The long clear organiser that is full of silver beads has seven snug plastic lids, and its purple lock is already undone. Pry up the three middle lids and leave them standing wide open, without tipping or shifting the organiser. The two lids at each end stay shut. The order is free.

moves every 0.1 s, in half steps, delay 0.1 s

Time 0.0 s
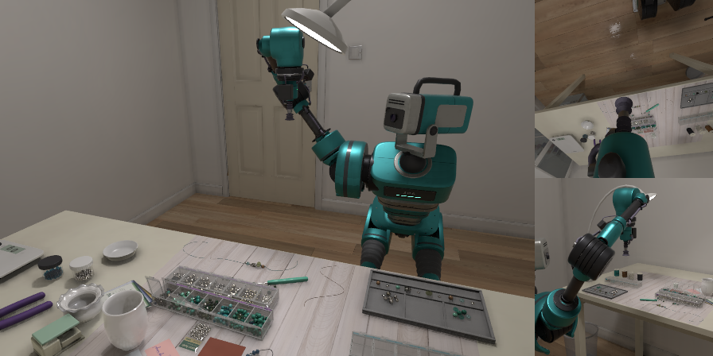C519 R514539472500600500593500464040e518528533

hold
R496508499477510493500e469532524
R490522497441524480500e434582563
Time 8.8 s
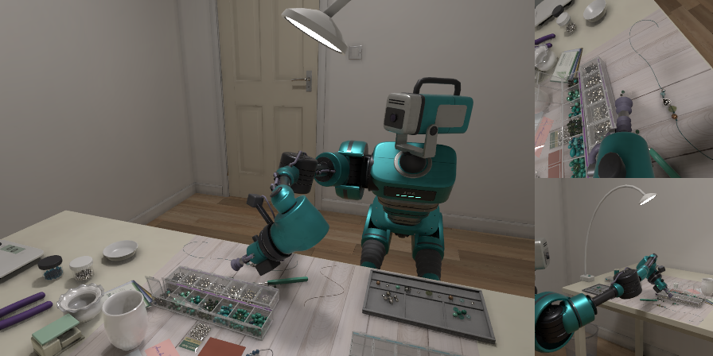C519 R482598400428563530551517584040e517569456

R483500506477524507500
R482502504477524507500
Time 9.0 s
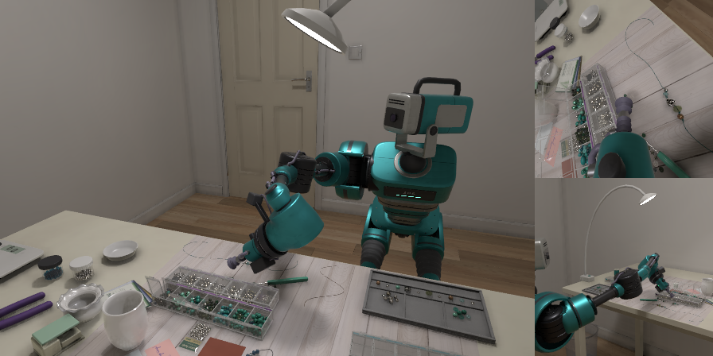C519 R480598401429563531558526577040e516569457

R484504502477524509500
R484506502479524509500
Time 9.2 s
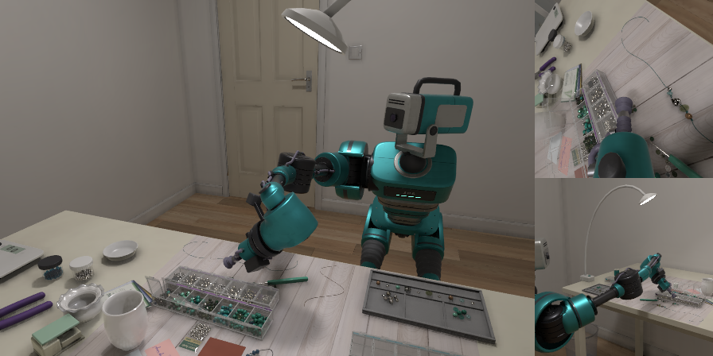C519 R478598401431564532564535569040e516569457

R484508502479524507500
R484508502479522507500
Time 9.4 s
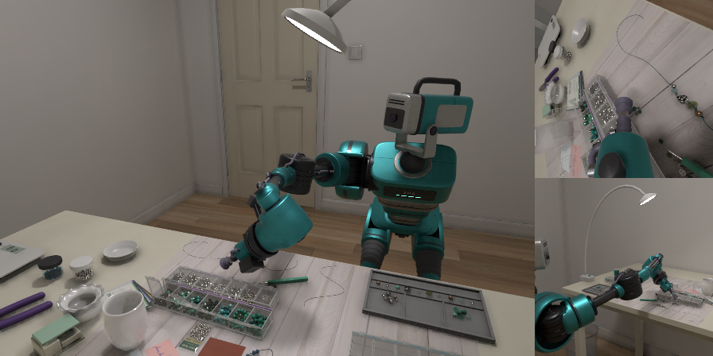C519 R477599402431565533569542559040e516570456

R486506502483518506500
R490506501488514504500
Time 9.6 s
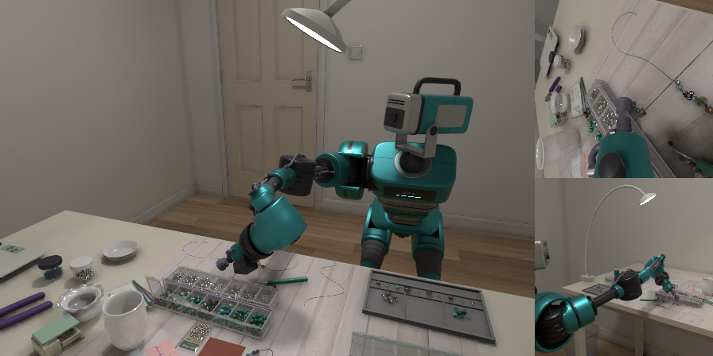C519 R474600402433566534573550547040e517571456

R496510499494506503500
R498514498
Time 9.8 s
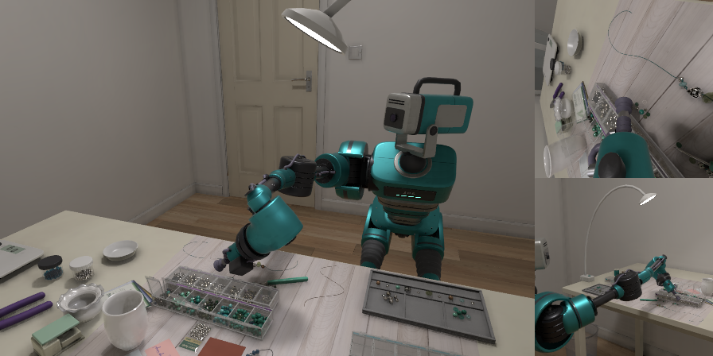C519 R474600402434566534574552543040e517571455

R500514500
R500512500500498500500
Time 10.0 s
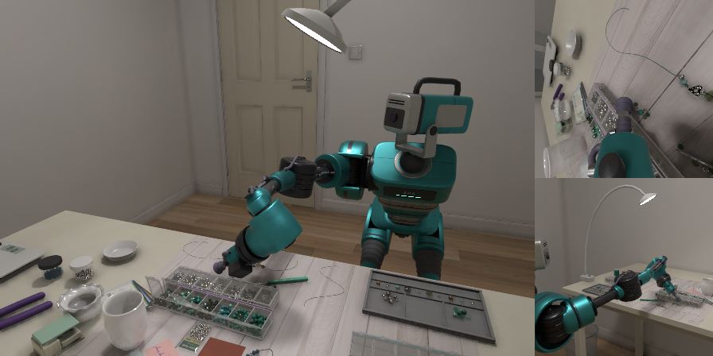C519 R473602402433566534574553542040e517572455

R495506495500488500500
R490504489500476500500
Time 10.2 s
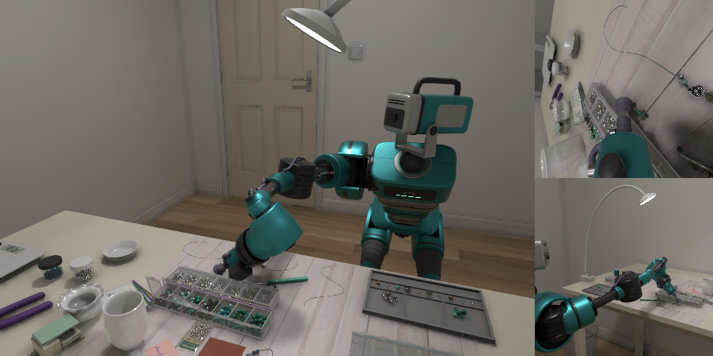C519 R473603402433566534574553542040e516573456

R493500491503482506500
R496496497506492513500
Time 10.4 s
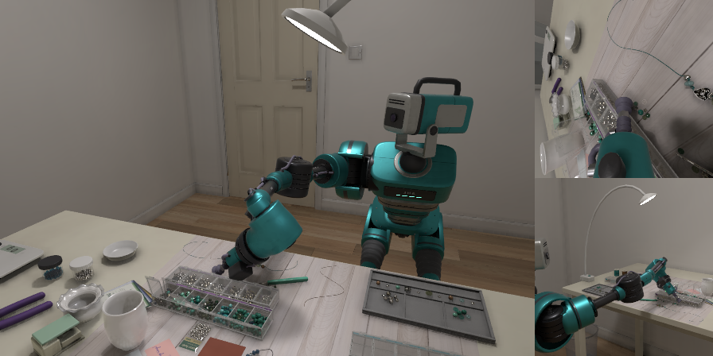C519 R473603401431567527570553548040e514572458

R498494498508496517500
R500494500508500517500
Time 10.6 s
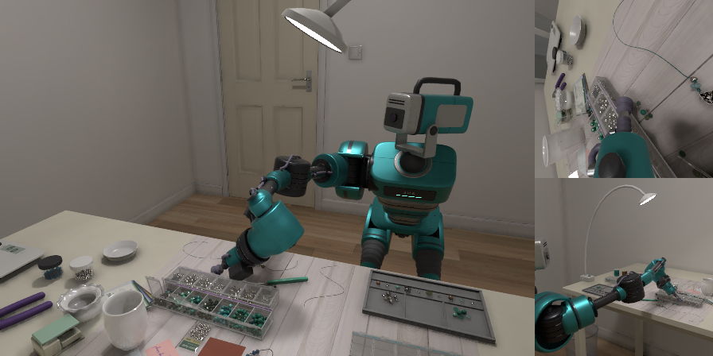C519 R472602400427563526566555551040e513572458

R500494500506500517500
R500492500506498515500
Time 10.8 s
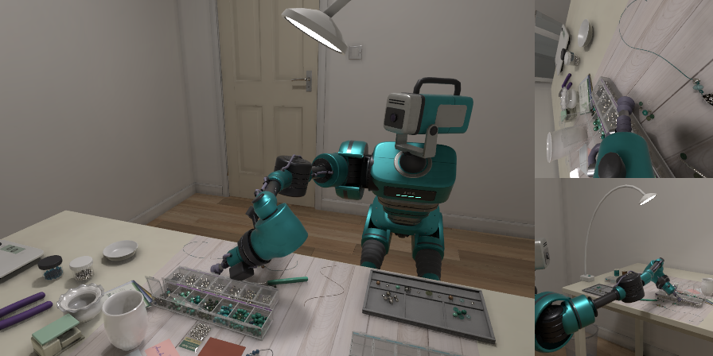C519 R472601400423557528562559552040e514572457

R497486496506492511500
R497478492505486507500
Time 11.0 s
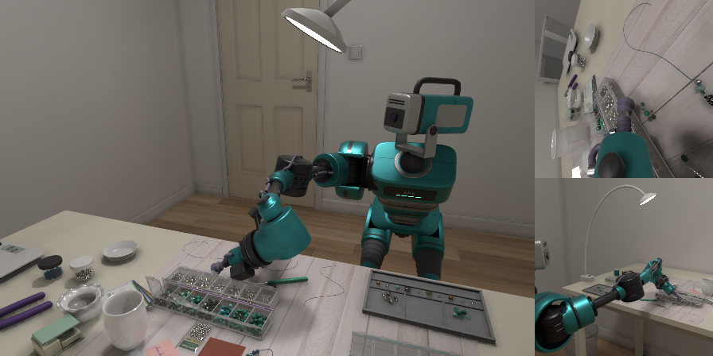C519 R472600400420553528558561554040e514571458

R494470489502480500500
R492466483499476492500
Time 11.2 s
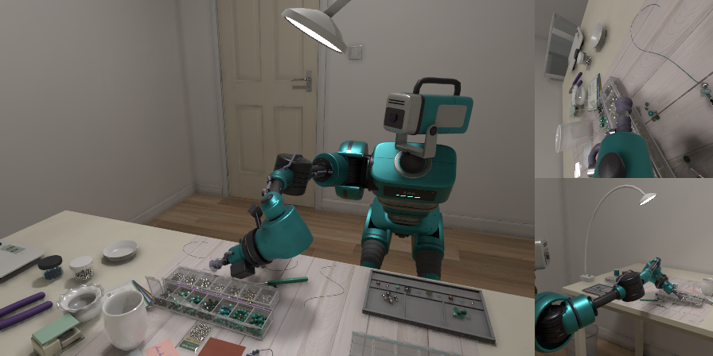C519 R472597399417551523554561559040e513569459

R487470476496476486500
R484474468498476486500
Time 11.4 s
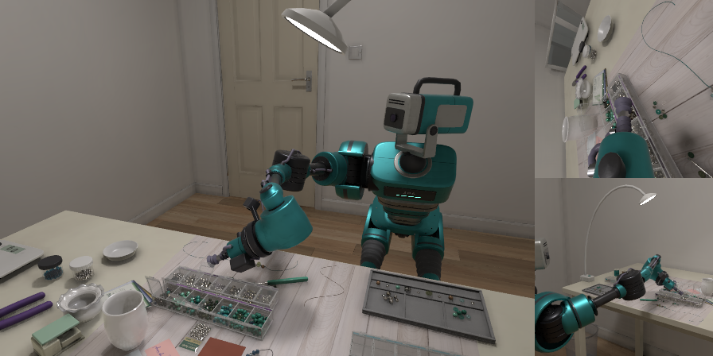C519 R471594398417553517551560562040e512568460

R483482464499474490500
R483490462499474492500
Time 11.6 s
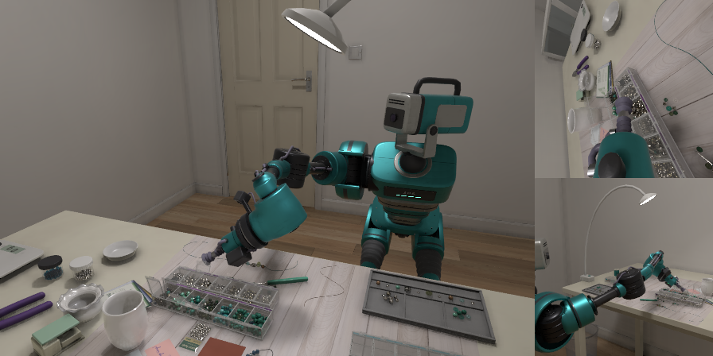C519 R469591394419558509549557566040e513567460

R483498466499476494500
R488504473500482498500
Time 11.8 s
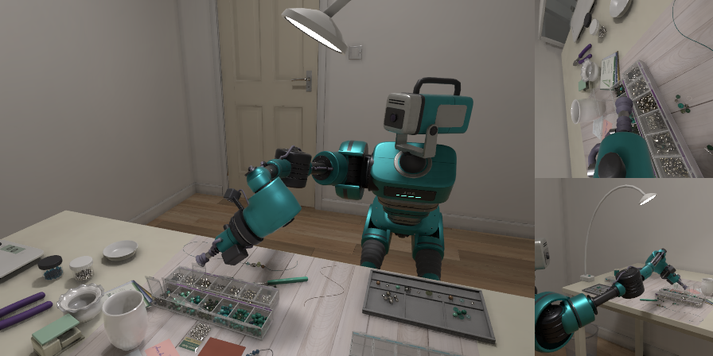C519 R467590390421561501544556570040e514567459

R504502499500504498500
R519498524500526498500
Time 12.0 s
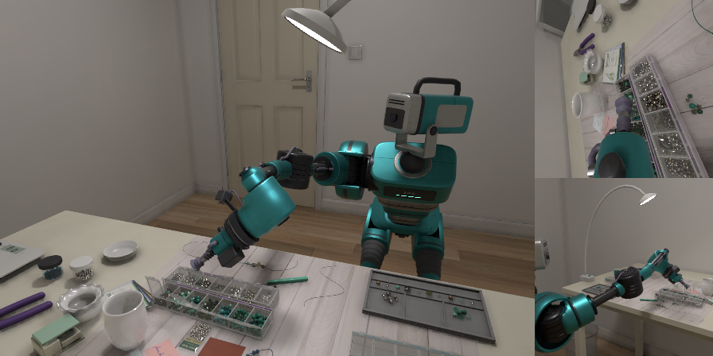C519 R465590387422562495539555573040e515568458

R531502536500534498500
R537512537499536496500
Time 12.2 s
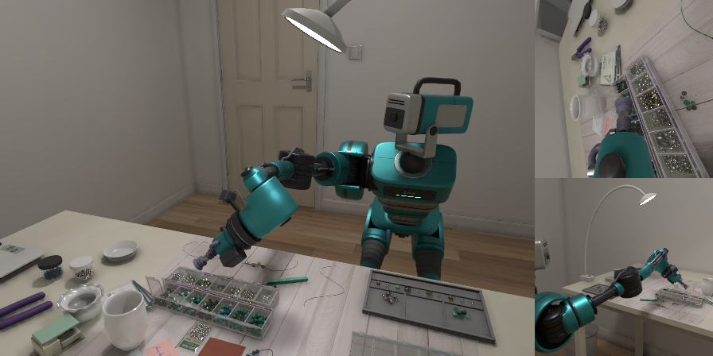C519 R468590389422563502547555569040e516567457

R539522535499536496500
R542530531499536496500
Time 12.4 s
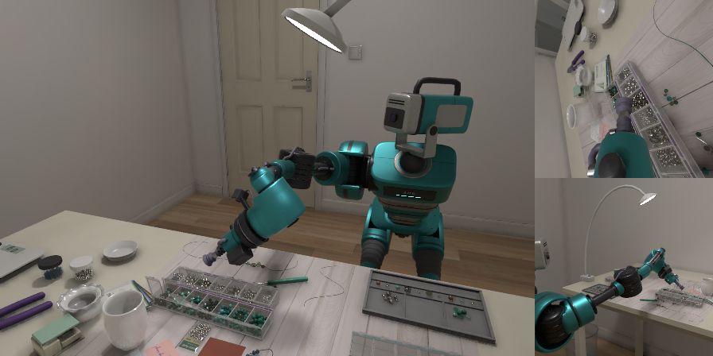C519 R471591393424564512556555562040e516567457

R538540525499538496500
R532542516499536496500
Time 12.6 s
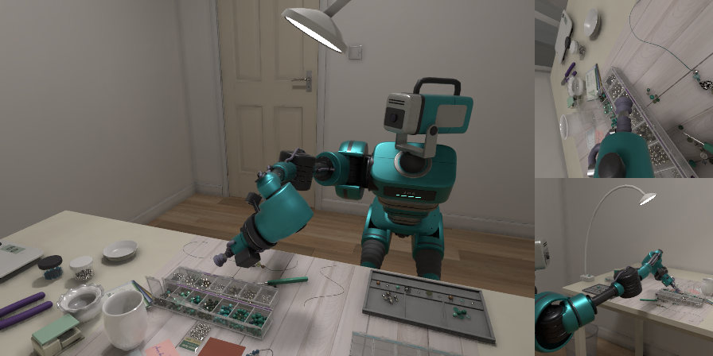C519 R476595397427565522565554554040e517568457

R519528508499522496500
hold
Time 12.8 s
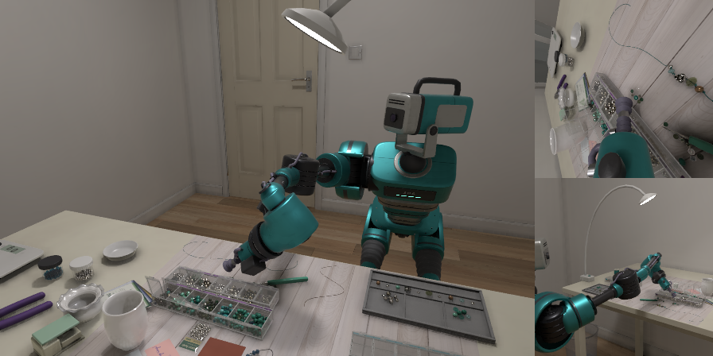C519 R480599399432566532572554544040e519571454

hold
hold
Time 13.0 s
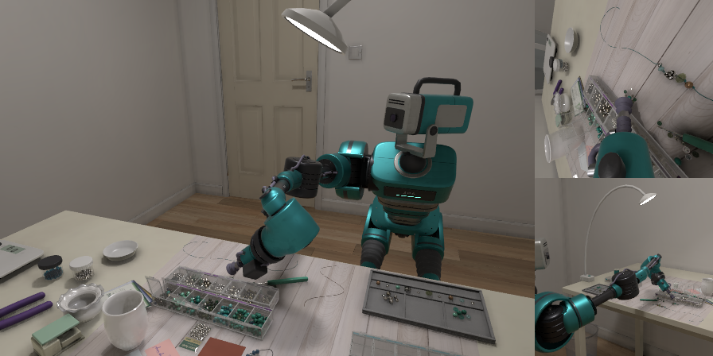C519 R481600399433566534574553542040e520571453

R500508500
R500514500
R500514498
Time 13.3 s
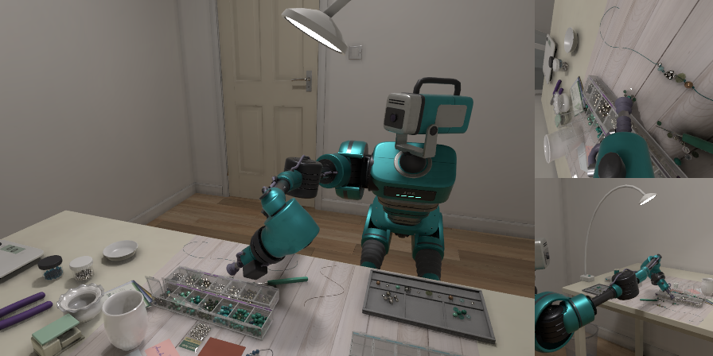C519 R481601399433566534574553542040e520572453

R500510498500496500500
R495506495500486500500
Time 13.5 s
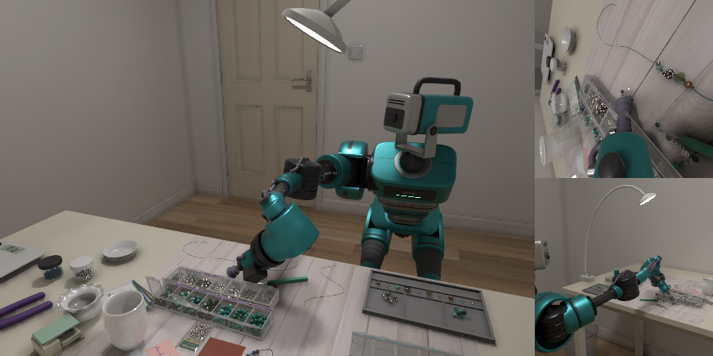C519 R481603399433566534574553542040e520572453

R490504489502476502500
R493500491503482508500
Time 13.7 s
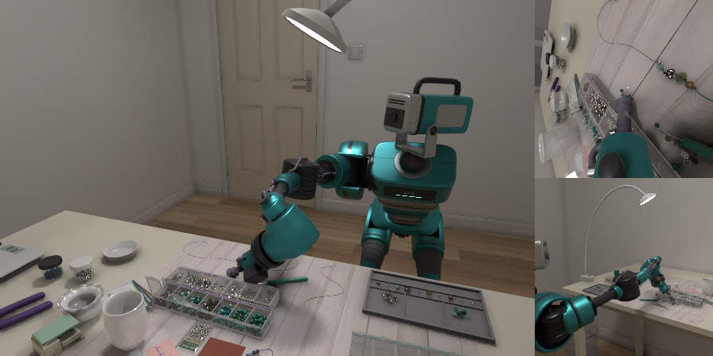C519 R480603398431567529571553546040e517572455

R496496497506492513500
R498494498508498515500
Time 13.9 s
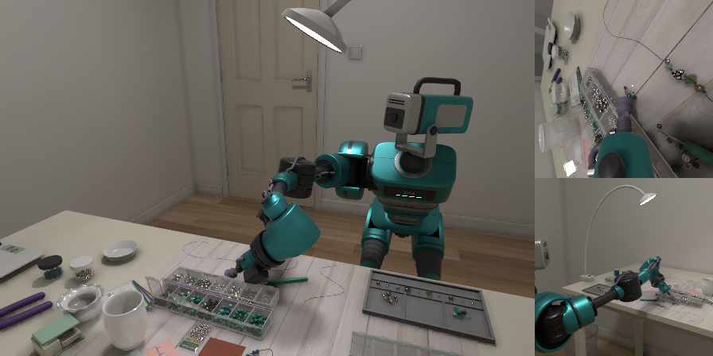C519 R480603397429565526568554550040e516572456

R498494500506500517500
R500494500506500517500
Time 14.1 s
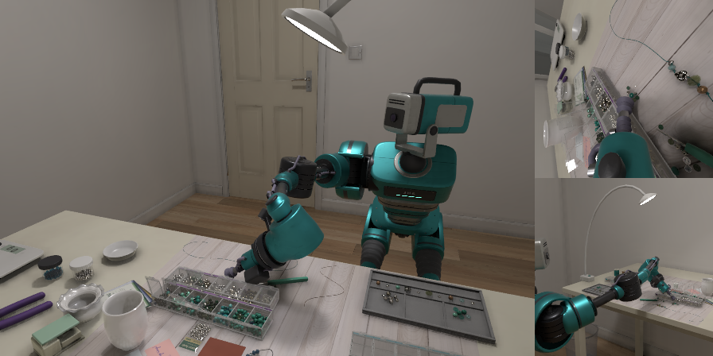C519 R479602397424560527564557552040e517572455

R500492500506498517500
R497486496506492513500
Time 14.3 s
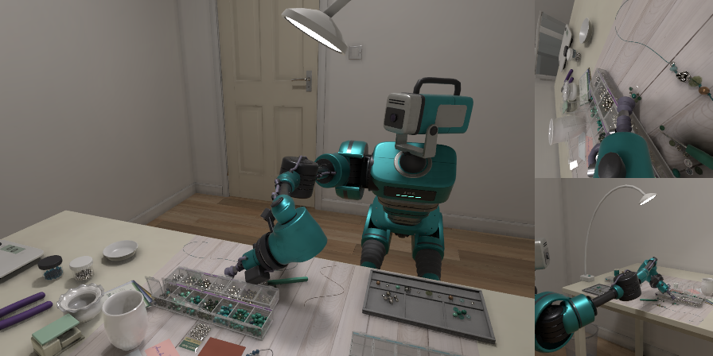C519 R479601397422556528561559553040e518572455

R495480493503486508500
R494470489500480498500
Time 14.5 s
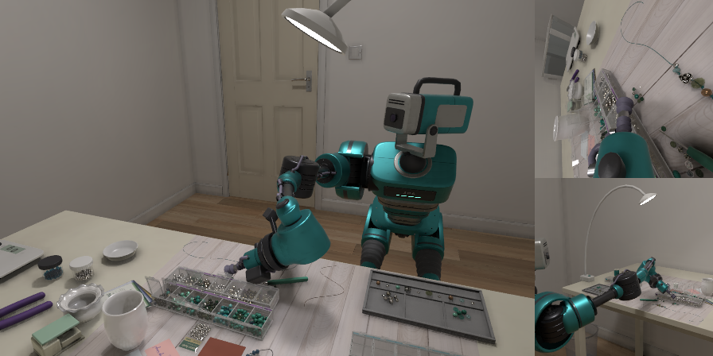C519 R479599397419551527557561556040e518571455

R492466483499476490500
R487468476498476488500
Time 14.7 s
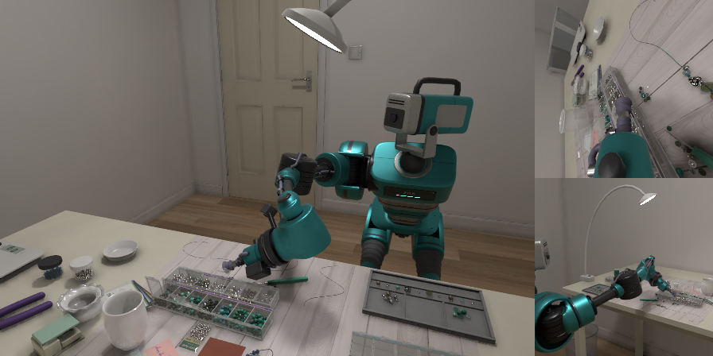C519 R479596396417552521553561560040e516569456

R484474468498476488500
R483482464498474488500
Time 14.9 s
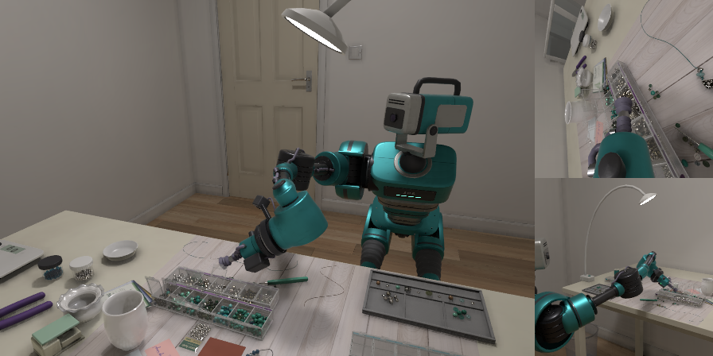C519 R477593393418556513550559564040e516567458

R483490462499474490500
R483498464499476496500
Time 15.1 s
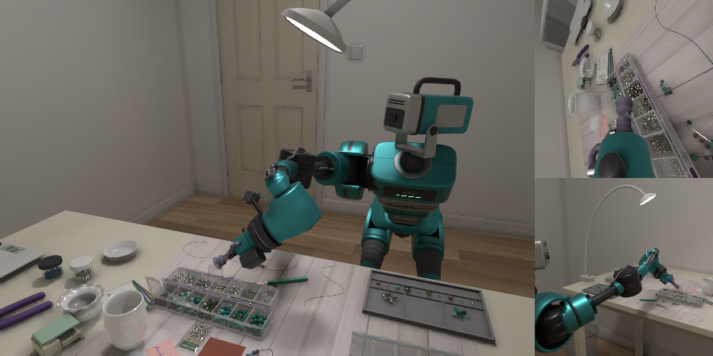C519 R475591389420560504546557568040e517567457

R488504473500482500500
R504502499500504498500
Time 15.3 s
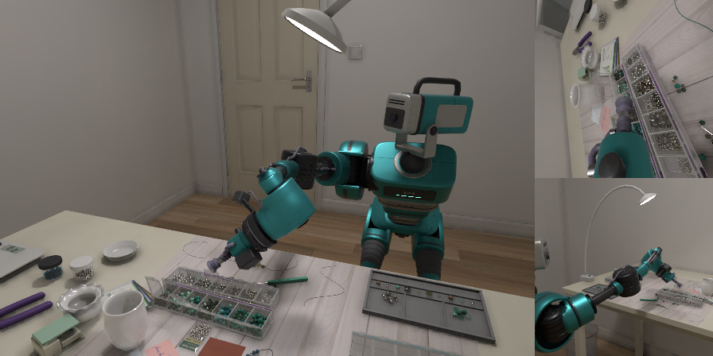C519 R473590384421562496540556573040e518568455

R520498526499524496500
R531502536499534496500
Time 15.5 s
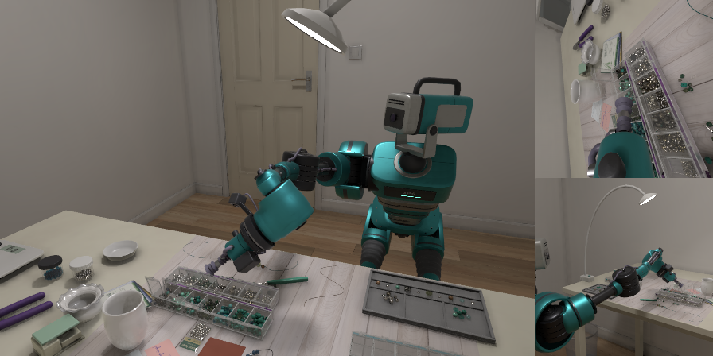C519 R473591384422562497541555572040e519567455

R536512540499538496500
R539522535499538496500
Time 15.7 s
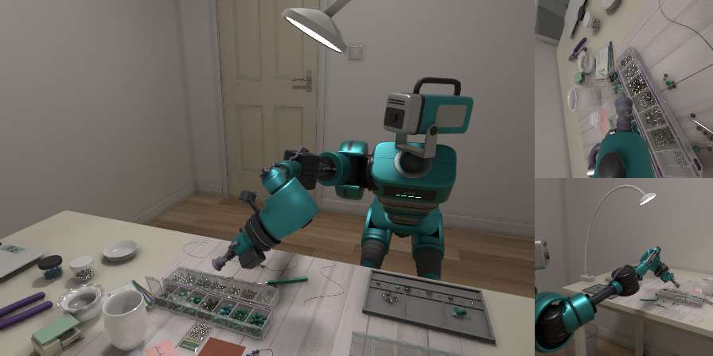C519 R478591389423564509553555564040e520567455

R540530531499536496500
R539540523499536496500
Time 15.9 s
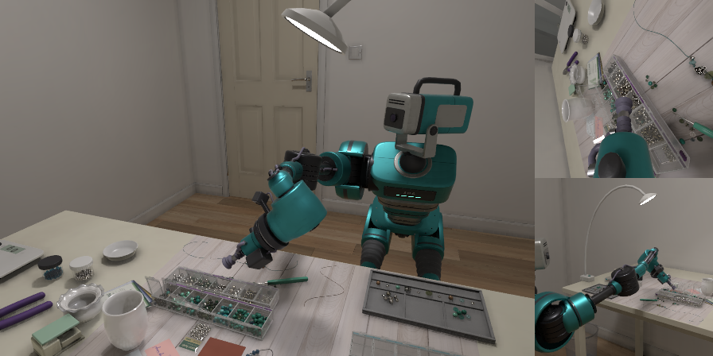C519 R481593392426564517561554558040e520567454

R534544516499534496500
R519534508500522498500
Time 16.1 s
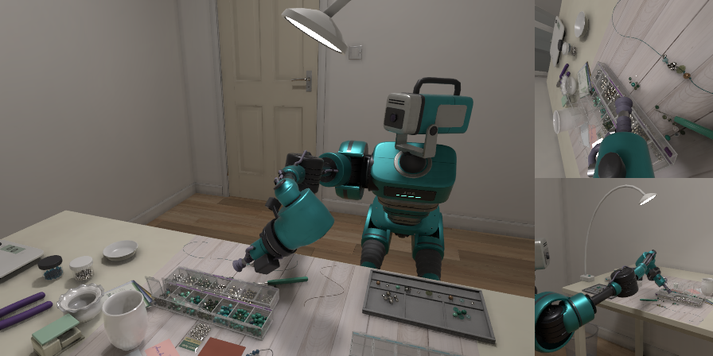C519 R485597395429566527569554549040e521569453

R506522501
R500516500
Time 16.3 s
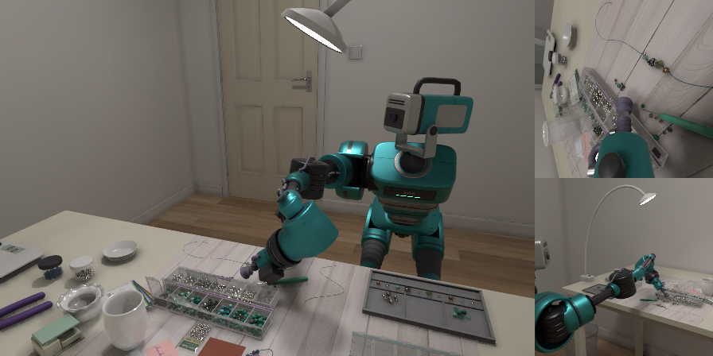C519 R488601396433566533573553542040e523572451

R500512498500496500500
R495506495500486500500
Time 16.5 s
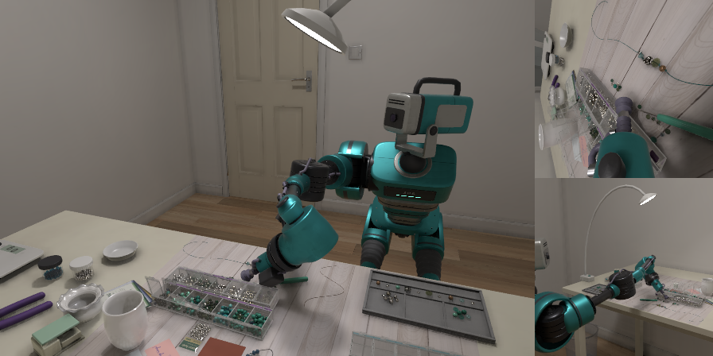C519 R488603396433566533573553542040e524573451

R490506489502476500500
R493500491505482505500
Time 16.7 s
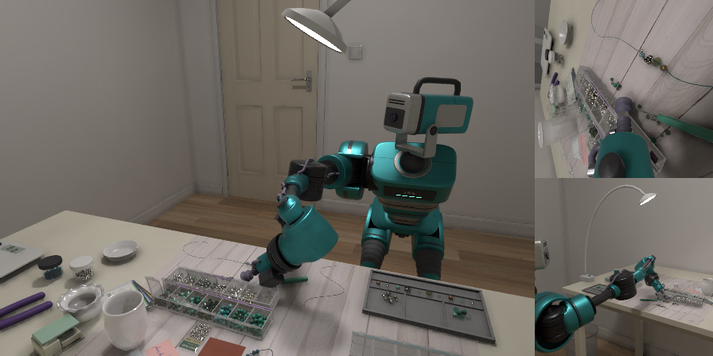C519 R488603395432567530572554545040e522572452

R496496497506492513500
R498494498508498517500
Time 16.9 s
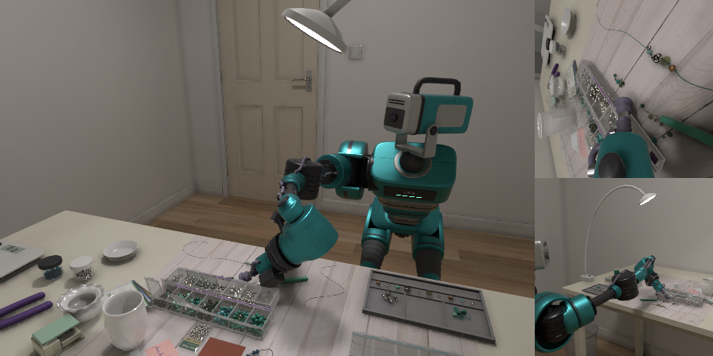C519 R487603394429566526568554550040e520572453

R498494500508500517500
R498494500506500517500
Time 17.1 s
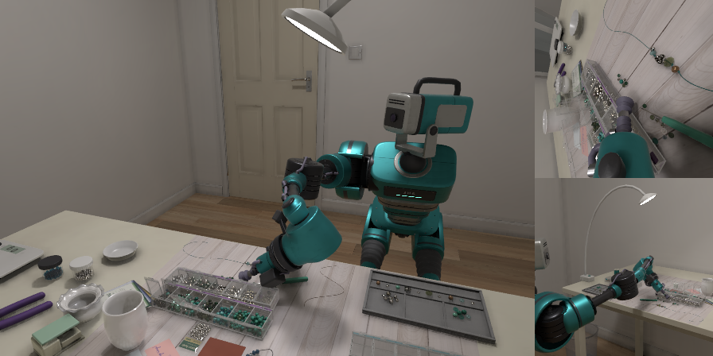C519 R487602394425561526564556552040e521572452

R498492498506498517500
R497486496506492513500
